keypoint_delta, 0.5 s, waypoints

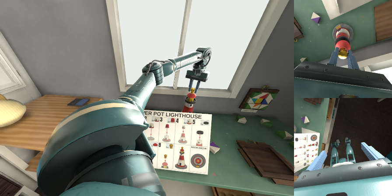R 383 140 -29, 0 100 0, 42 0 -91, 110. L 287 276 549, -1 100 -1, -76 0 65, 26. Base. Head 65 31. Camera 582, 0 52 85, 100 0 0

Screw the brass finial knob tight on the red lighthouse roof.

R500501500 L500499501511501500490500497 B500500500
